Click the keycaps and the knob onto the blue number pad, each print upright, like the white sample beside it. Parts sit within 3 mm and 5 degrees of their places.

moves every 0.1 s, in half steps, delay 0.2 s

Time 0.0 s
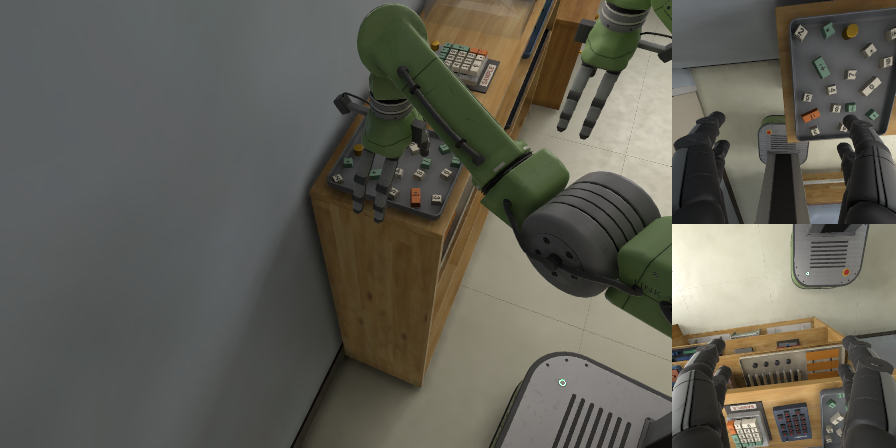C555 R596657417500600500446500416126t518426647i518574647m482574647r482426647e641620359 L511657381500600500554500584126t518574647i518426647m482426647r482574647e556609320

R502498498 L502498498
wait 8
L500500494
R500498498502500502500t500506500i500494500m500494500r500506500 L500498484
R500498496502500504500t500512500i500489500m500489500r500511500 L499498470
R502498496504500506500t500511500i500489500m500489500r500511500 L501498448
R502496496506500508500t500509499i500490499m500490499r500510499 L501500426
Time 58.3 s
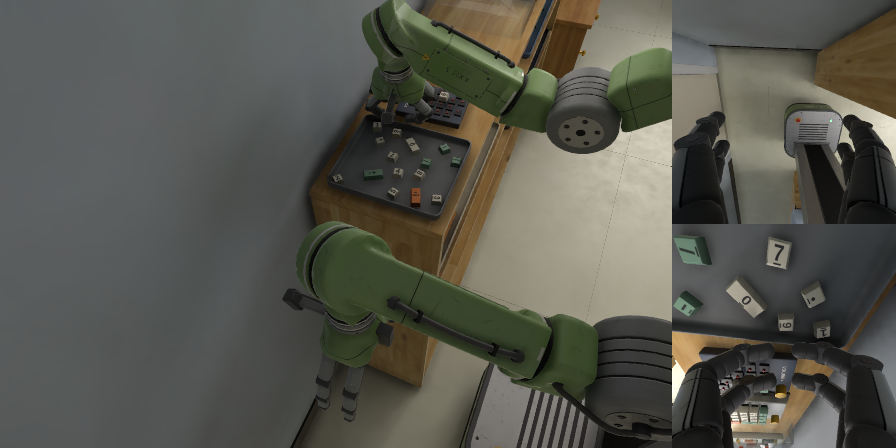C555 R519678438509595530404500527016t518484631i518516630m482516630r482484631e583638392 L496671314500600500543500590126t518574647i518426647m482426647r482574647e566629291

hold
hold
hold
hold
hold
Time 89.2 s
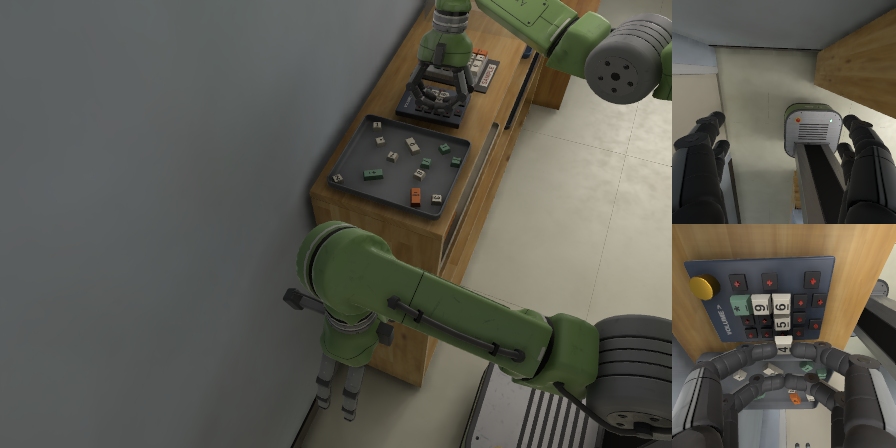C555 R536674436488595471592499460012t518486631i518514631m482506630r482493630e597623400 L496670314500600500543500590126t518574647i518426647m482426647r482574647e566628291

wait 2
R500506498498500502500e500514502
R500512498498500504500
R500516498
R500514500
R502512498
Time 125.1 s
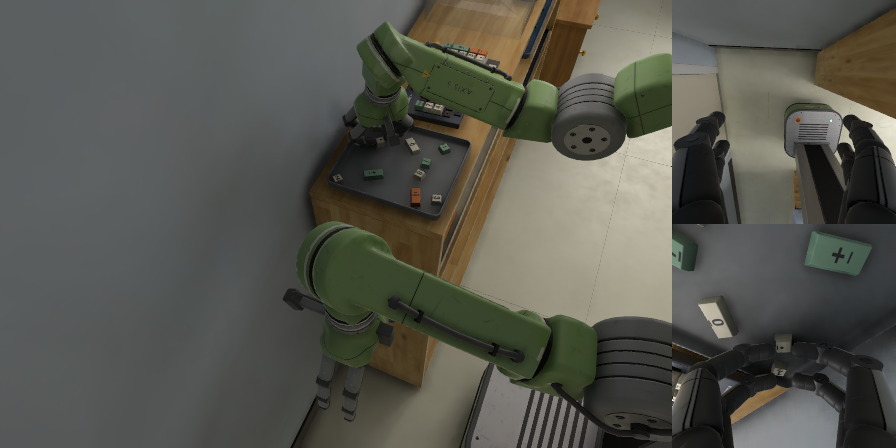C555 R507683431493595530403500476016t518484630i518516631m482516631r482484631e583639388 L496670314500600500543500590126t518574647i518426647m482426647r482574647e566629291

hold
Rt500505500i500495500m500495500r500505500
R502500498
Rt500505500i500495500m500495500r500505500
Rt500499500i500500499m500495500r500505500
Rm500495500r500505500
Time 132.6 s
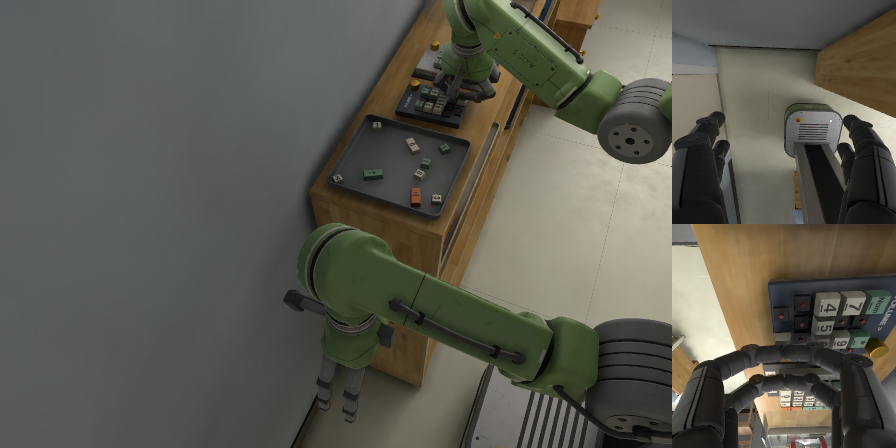C555 R552678451511595529409498542000t518492625i518507625m482506629r482494629e603643389 L496670313500600500543500590126t518574647i518426647m482426647r482574647e566629291

R504512498i500495501
R504500498r500504497
R502488498
R502484498i500498501m500497499r500502499
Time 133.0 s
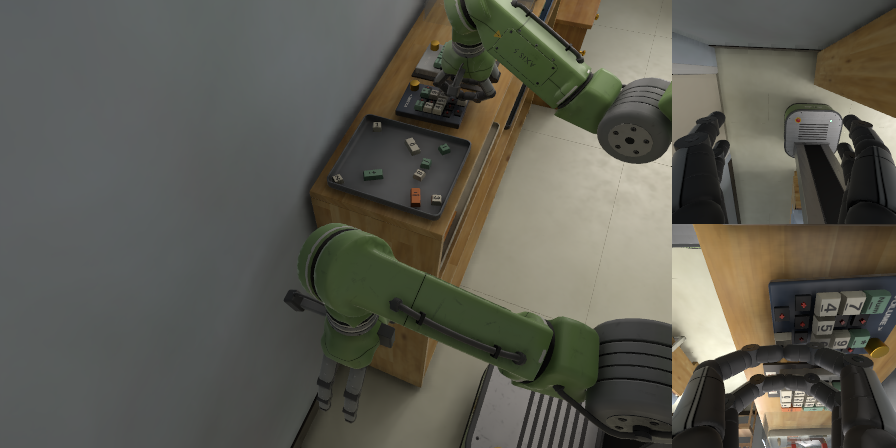C555 R552678451511595528409499542000t518493626i518507626m482506629r482494629e603643389 L496671313500600500543500590126t518574647i518426647m482426647r482574647e566630291

R502484498t500497503i500504503m500504502r500496502
Rt500497502
hold
hold
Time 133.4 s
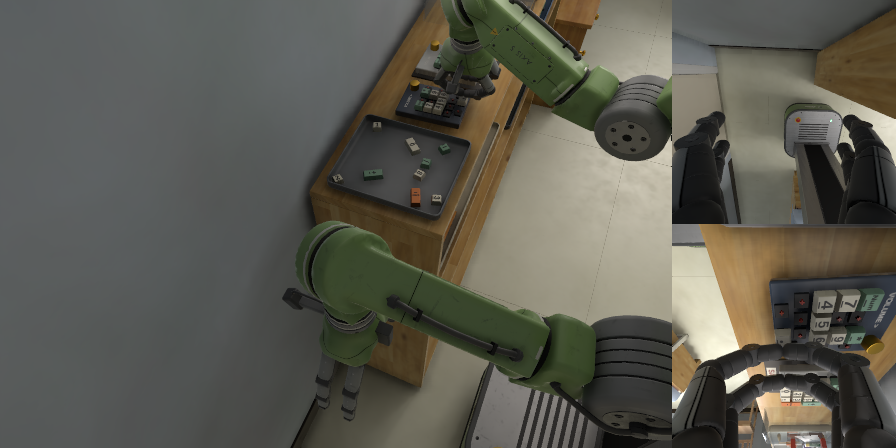C555 R552676451513595528409500542000t518491630i518507630m482508630r482492630e602642389 L496670314500600500543500590126t518574647i518426647m482426647r482574647e566629291

hold
hold
R496498488t500498500i500503500m500503500r500497500
R487496472t500494500i500507500m500506500r500493500
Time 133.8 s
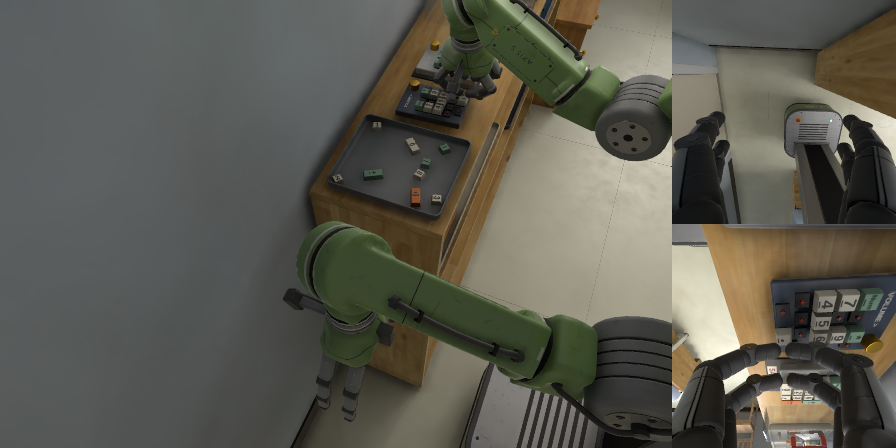C555 R552676451513595528409500542003t518490631i518509630m482510631r482490630e602642389 L496670314500600500543500590126t518574647i518426647m482426647r482574647e566629291

R473498453500498500500r500494500
R463500437500496500500e492492484
R457500427e490492482
R453498423500496500500e486492484
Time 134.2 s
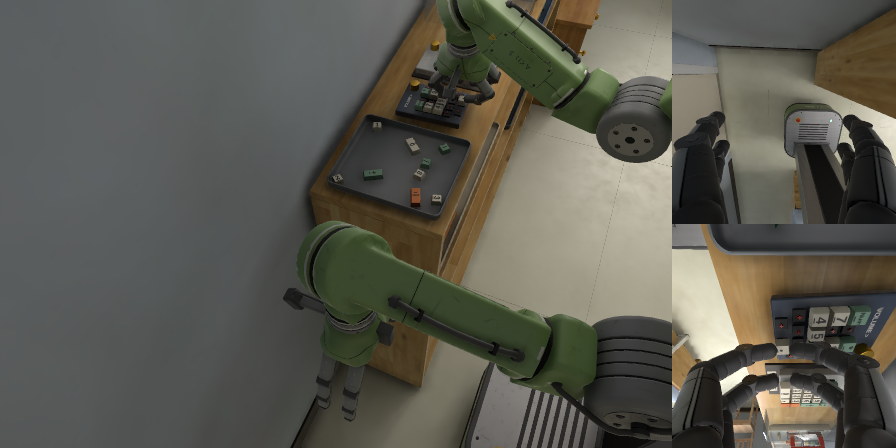C555 R549675446513595529409500541013t518485631i518514630m482515630r482485630e602642388 L496670314500600500543500590126t518574647i518426647m482426647r482574647e566629291

R452500421e484494486 Le500502500
R455502423498496500500
R459512429498496500500
R463520439
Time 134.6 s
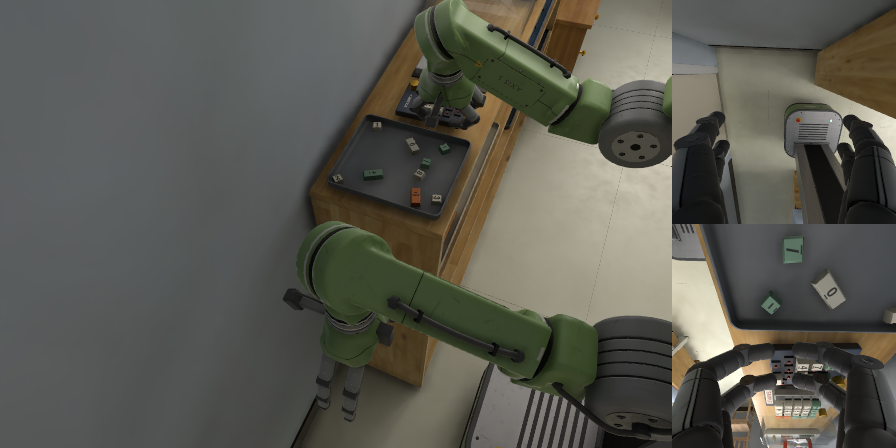C555 R539675430512595529408500539016t518484631i518516631m482516631r482484631e600640384 L496670314500600500543500590126t518574647i518426647m482426647r482574647e566629291

R473518455500498502500
R485512472
R494506486
R500502496
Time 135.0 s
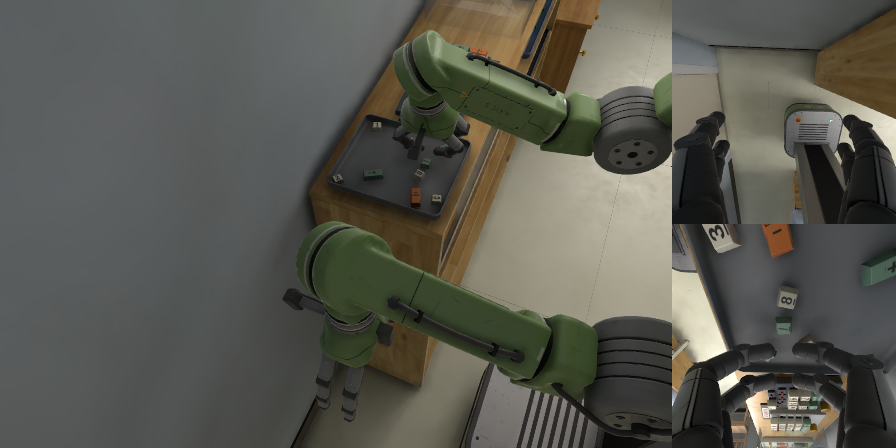C555 R531679416512595530407500537016t518484631i518516631m482516631r482484631e596641382 L496671314500600500543500590126t518574647i518426647m482426647r482574647e566629291

hold
hold
hold
hold
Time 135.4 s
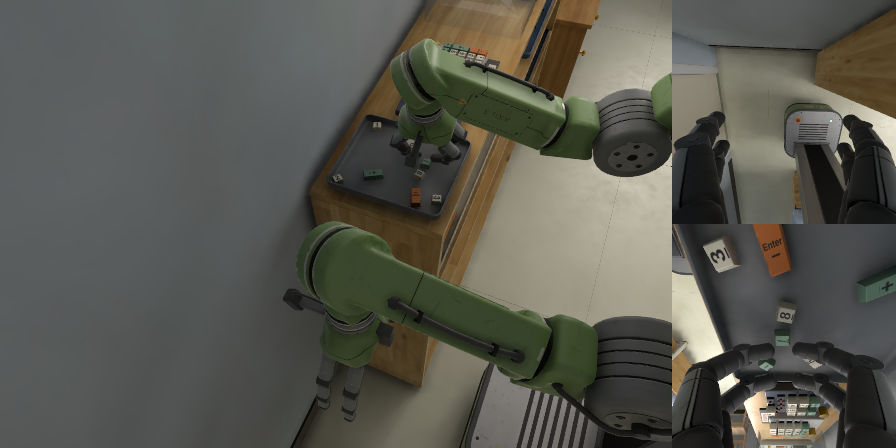C555 R530680415512595529407500537016t518484631i518516631m482516631r482484631e596641381 L496670314500600500543500590126t518574647i518426647m482426647r482574647e566629291

hold
R502510500498498500500
R504518500
R504516500
R502510500
hold
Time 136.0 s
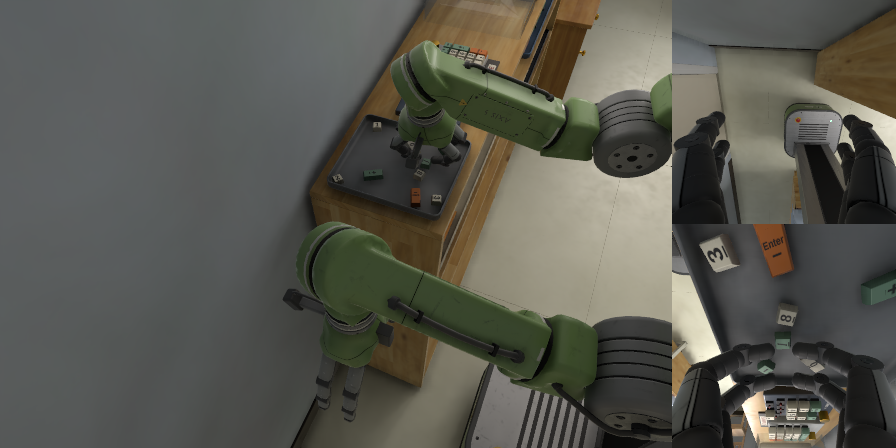C555 R531682415511595529407500536016t518484631i518516631m482516631r482484631e596642382 L496671314500600500543500590126t518574647i518426647m482426647r482574647e566629291

hold
hold
Rt500506500i500495500m500495500r500505500
R504498500
Ri500495500m500495500r500505500
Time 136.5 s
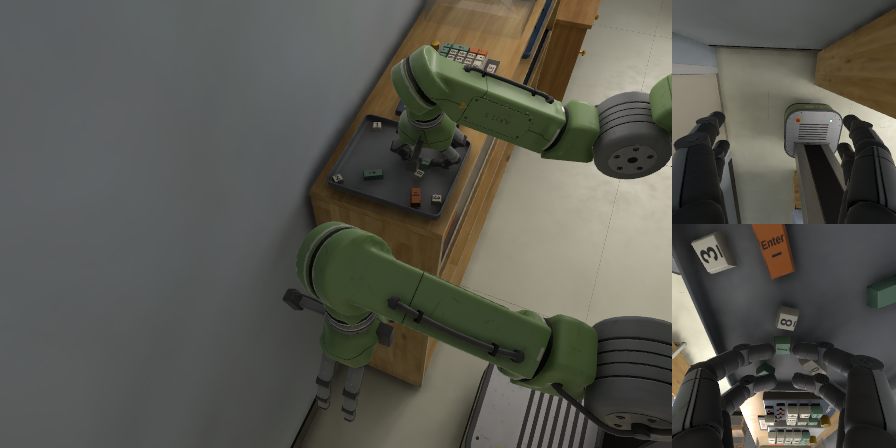C555 R531683415511595529407500536016t518484631i518516631m482516631r482484631e597642381 L496671314500600500543500590126t518574647i518426647m482426647r482574647e566629291

Rt500499499i500500499m500495500r500505500
Rm500495500r500505500
Rm500495500r500505500
Rt500501500i500499500m500499500r500501500
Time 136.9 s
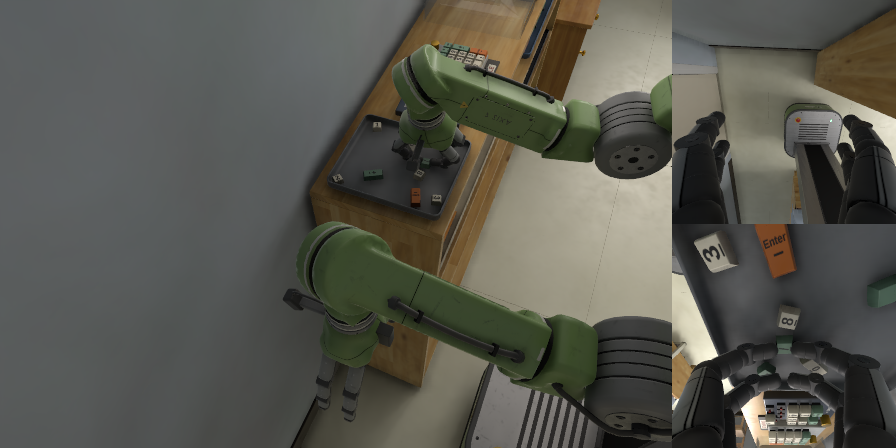C555 R531683415511595528407500536012t518486631i518515631m482510631r482490631e597642381 L496671314500600500543500590126t518574647i518426647m482426647r482574647e566629291

Rt500503499i500495498m500497498r500503498
R502496500t500504499
R502492500i500495498m500497498
R502492500
